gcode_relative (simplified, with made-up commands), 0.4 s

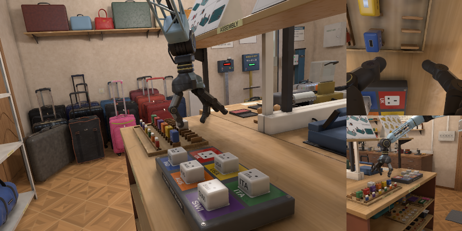R 770 -178 108, 4 -2 -100, 94 -34 5, 65, tips 0 -45 176, 30 124 157, 0 43 178, -30 124 157. Camera 247 -771 304, 58 78 -21, 79 -61 -9

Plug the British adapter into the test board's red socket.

G91 G1 X40.2 Y85.5 Z1.5 A0.0 B0.2 C-0.1 S65.7
